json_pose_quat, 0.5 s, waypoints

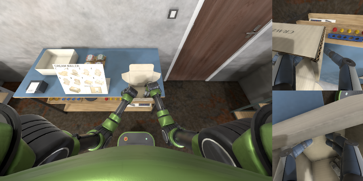R 540 -94 819, -2 21 -98, -98 20 6, 34, tips 0 -23 143, 12 29 145, -12 29 146. L 510 58 827, 35 -21 -91, 9 98 -19, 31, tips 0 23 143, 12 -27 146, -12 -24 145. Base. Head 0 62. Camera 93 0 1696, 47 0 -88, 0 -100 0
{"right": {"position": [0.540, -0.094, 0.819], "rotation": [0.061, -0.627, 0.772, 0.088], "gripper": 0.034, "thumb": [0.000, -0.023, 0.143], "index": [0.012, 0.029, 0.145], "middle": [-0.012, 0.029, 0.146]}, "left": {"position": [0.510, 0.058, 0.827], "rotation": [0.180, 0.030, 0.978, -0.102], "gripper": 0.031, "thumb": [0.000, 0.023, 0.143], "index": [0.012, -0.027, 0.146], "middle": [-0.012, -0.024, 0.145]}, "base": [0.000, 0.000, 0.000], "head": [0.001, 1.081]}

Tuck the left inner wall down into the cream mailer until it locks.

{"right": {"position": [0.541, -0.094, 0.819], "gripper": 0.043, "thumb": [0.000, -0.030, 0.145], "index": [0.012, 0.030, 0.147]}, "left": {"position": [0.512, 0.058, 0.826], "rotation": [0.179, 0.030, 0.978, -0.101], "gripper": 0.009, "thumb": [0.000, 0.011, 0.141], "index": [0.012, -0.013, 0.144], "middle": [-0.012, -0.013, 0.143]}}
